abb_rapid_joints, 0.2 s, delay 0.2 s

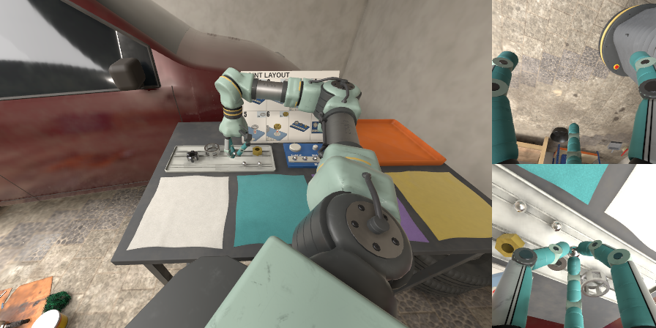R joints 103 74 -99 102 -123 112 131, 433 -455 69, 0 0 -100, 77 64 0, 13, tips 0 -15 146, 13 7 147, -12 6 146. L joints -13 113 25 123 -99 104 -83, 337 392 170, 0 0 -100, 0 -100 0, 142, tips 0 82 147, 71 -41 147, -71 -41 147. Torso joints 245. Base. Head -52 42. Camera 76 -65 488, 46 -59 -67, -79 -62 0
T_ROB_R: MoveAbsJ [102.9,73.8,-99.4,101.7,-122.5,112.0,131.4], vmax, fine, tool0;
T_ROB_R: g_MoveTo 12.8;
T_ROB_R: Set_thumb [0.0,-15.2,146.2];
T_ROB_R: Set_index [12.8,7.3,147.0];
T_ROB_R: Set_middle [-11.6,6.4,146.3];
T_ROB_L: MoveAbsJ [-13.1,112.8,24.7,123.0,-98.5,104.2,-83.0], vmax, fine, tool0;
T_ROB_L: g_MoveTo 142.1;
T_ROB_L: Set_thumb [0.0,82.0,146.6];
T_ROB_L: Set_index [71.1,-41.0,146.5];
T_ROB_L: Set_middle [-71.1,-41.0,146.5];
Set_torso [245.2];
Set_base [0.0,0.0,0.0];
Set_head [-51.9,42.0];

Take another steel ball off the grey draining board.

T_ROB_R: MoveAbsJ [106.0,87.3,-99.5,106.1,-127.1,117.9,119.3], vmax, fine, tool0;
T_ROB_R: g_MoveTo 0.0;
T_ROB_R: Set_thumb [0.0,-9.9,143.9];
T_ROB_R: Set_index [4.4,1.5,142.8];
T_ROB_R: Set_middle [-4.5,3.1,143.1];
T_ROB_L: MoveAbsJ [-13.2,112.9,24.7,122.9,-98.5,104.1,-83.0], vmax, fine, tool0;
